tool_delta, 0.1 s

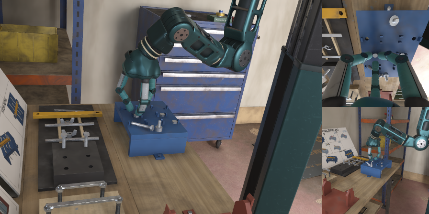R -18 355 790, -1 100 0, 98 1 -20, 17, tips 0 -18 151, 14 8 151, -15 9 152. Base. Camera 442, 5 40 92, 99 -13 0

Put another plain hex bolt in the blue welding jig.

R488494481499500508502t500500501i503502501m500500500 B500500500
